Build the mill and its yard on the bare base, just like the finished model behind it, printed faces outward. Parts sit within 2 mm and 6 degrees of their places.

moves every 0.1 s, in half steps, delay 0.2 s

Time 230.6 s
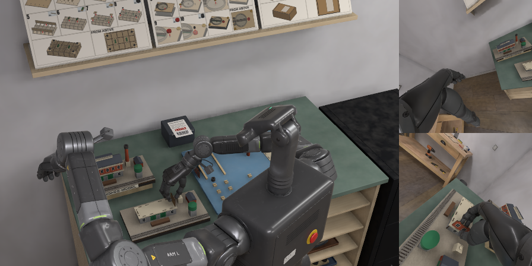C536 R482835615490599494410488459014t515533625i524562625m507561625r491540564l479538557e585784635 L419731516500600500571500429096t515512623i521394624m504394625r487393622l472396602e465710432

R536446513500486500500l500501501
R564468524500474500500
R589490535501462498500e557484509
R607502540501454498500e560486506
R616506544501450498500
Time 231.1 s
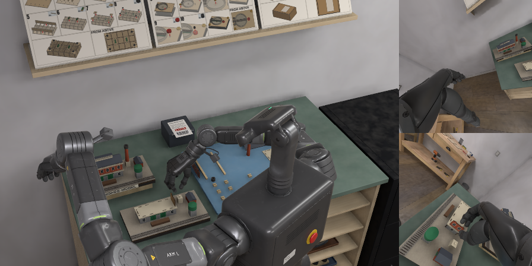C536 R491825619491599493416489448014t515533625i524561625m507561625r490540566l479539559e593779637 L419731516500600500571500429096t515512623i521394624m504394625r487393622l472396602e465710432

R622510546500448500500
R623512547501446498500
R622512546501446498500
R622512546501446498500
R625512548501446498500e538480498
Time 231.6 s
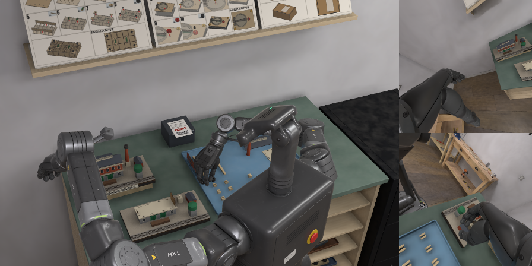C536 R520827630495599491446490416014t515533625i524561625m507561625r490540566l479539559e608777637 L419730516500600500571500429096t515512623i521394624m504394625r487393622l472396602e465710432

R623512547501446498500
R625512548503446499500
R625512548503446499500
R625512548503446497500
R620512544502448496500
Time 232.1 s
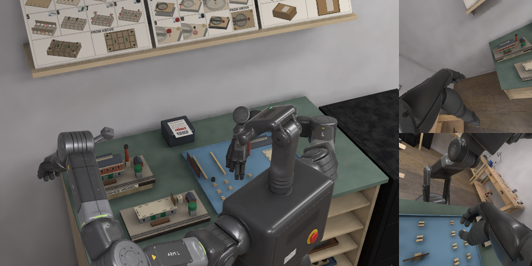C536 R551830642498600492490491401014t515533625i524561625m507561625r490540566l479539559e618773636 L419730517500600500571500429096t515512623i521394624m504394625r487393622l472396602e465710432

R608512538501452498500
R592514534501460498500
R573520528501468498500
R549526518501478498500
R527528509501488498500e503498499
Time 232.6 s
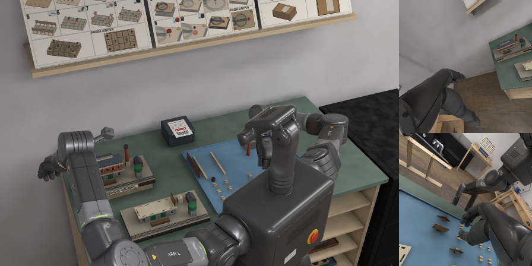C536 R578833652501600493530493405014t515533625i524561625m507561625r490540566l479539559e625770634 L419730517500600500571500429096t515512623i521394624m504394625r487393622l472396602e465710432

R509522504
R502510501
hold
hold
hold
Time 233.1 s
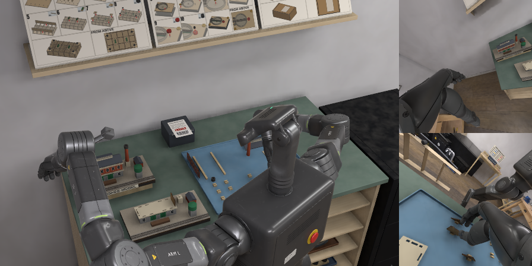C536 R583838654503600493537493407014t515533625i524561625m507561625r490540566l479539559e625770634 L419730517500600500571500429096t515512623i521394624m504394625r487393622l472396602e465710432

hold
hold
R496500498
hold
hold
R500498500
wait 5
R500514500
R500528500
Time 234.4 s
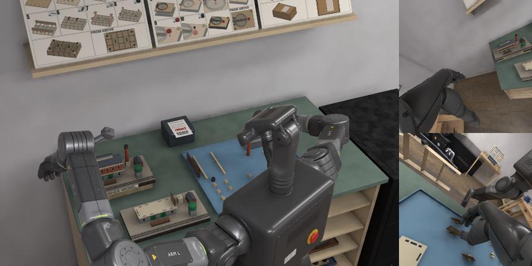C536 R583838654503600493537493407014t515533625i524561625m507561625r490540566l479539559e625770634 L419730517500600500571500429096t515512623i521394624m504394625r487393622l472396602e465710432

R500534500
R500530500
R500524500
R500516500
hold
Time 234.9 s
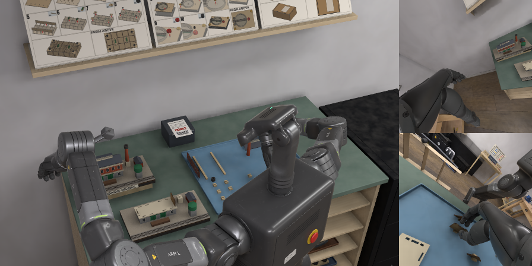C536 R583846654503600493537492407014t515533625i524561625m507561625r490540566l479539559e623773634 L419730517500600500571500429096t515512623i521394624m504394625r487393622l472396602e465710432

hold
hold
Rt500506500i500495500m500495500
R500500500
Rt500506500i500495500m500495500
Rt500506500i500495500m500495500
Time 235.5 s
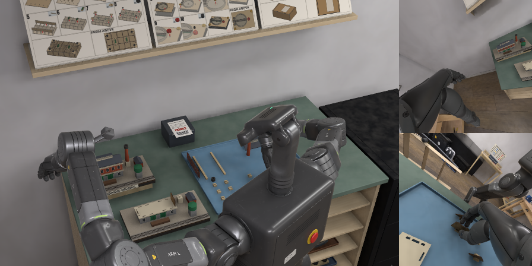C536 R583847654503600493537493407007t515536625i524558626m507558625r490540566l479539559e623774634 L419730517500600500571500429096t515512623i521394624m504394625r487393622l472396602e465710432

Rt500505500i500495500m500495500
Rt500502500i500494500m500495500
R501496498t501506498i499498499m499498499
R501492498t501512496i498497498m499497498r500501498l500500498
R500484500t502517493i498496497m499496496r500500497l501500497
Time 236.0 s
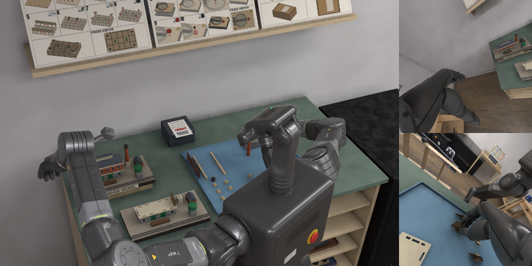C536 R583847654503600493537493407000t515538626i524553626m507554626r490540566l479539559e623774634 L419730516500600500571500429096t515512623i521394624m504394625r487393622l472396602e465710432

R500476500t502515494m499495496
R500470500t502514495i499493497m499493496r500500497l501501497
R500468500r500500497
R500474500m500492497l500500498
R500486500r500500497l500500498
